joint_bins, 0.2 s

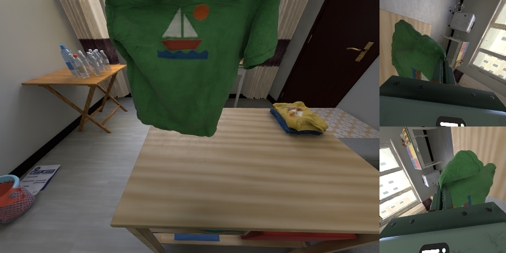R joints 149 28 -74 92 126 -126 17, 561 -124 478, 78 1 -63, -63 0 -78, 3. L joints 140 26 -62 93 128 -141 25, 562 130 479, 78 0 -62, 62 0 78, 4. Torso joints 163. Base. Head 0 39. Camera 237 0 424, 78 0 -63, 0 -100 0

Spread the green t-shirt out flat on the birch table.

122 127 133 126 121 132 120 0 130 133 126 135 130 129 133 0 128 128 128 128 128 128
